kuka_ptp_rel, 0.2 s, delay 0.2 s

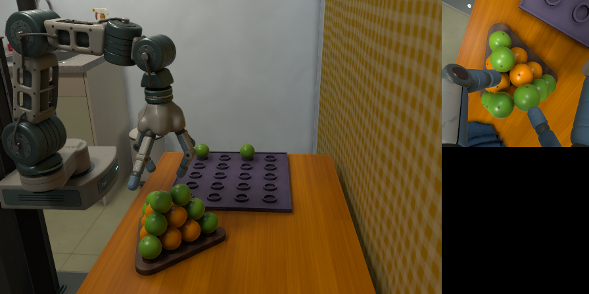R joints 83 -71 7 99 0 75 7, 425 -238 181, 0 0 -100, 94 -33 1, 58, tips 0 -38 158, 124 0 138, 0 38 157, -124 0 139. Torso joints 465. Base. Camera 650 -1096 580, -10 92 -37, 99 10 -3

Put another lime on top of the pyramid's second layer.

PTP_REL {A1 -3.65, A2 -3.73, A3 -1.40, A4 3.02, A5 0.05, A6 -1.42, A7 5.89}
GRIP(58.0)
